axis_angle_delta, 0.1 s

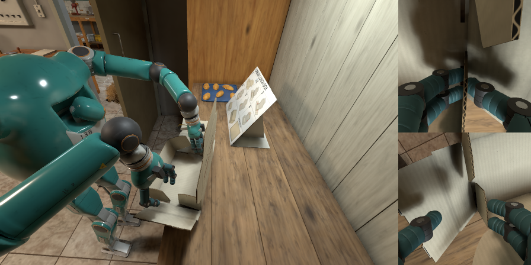R 486 -230 153, 19 15 -97, 29 94 20, 52, tips 0 -35 146, 12 33 147, -12 34 147. L 566 68 41, 23 -3 -97, 13 99 0, 0, tips 0 8 145, 12 -6 146, -12 -6 146. Base. Camera 614 -509 599, -8 78 -62, 99 11 2

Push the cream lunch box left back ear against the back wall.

right position: -1.6 -4.5 1.9; rotation: 0.78 0.18 -0.60 12.5; gripper: 5.3; thumb: 0.0 0.0 0.0; index: 0.0 0.1 0.0; middle: 0.0 0.1 0.0
left position: -1.2 2.0 -0.5; rotation: 0.13 0.15 0.98 2.5; thumb: 0.0 -2.0 -1.2; index: 0.0 1.5 -0.7; middle: 0.0 1.7 -0.8
base: 0.0 0.0 0.0
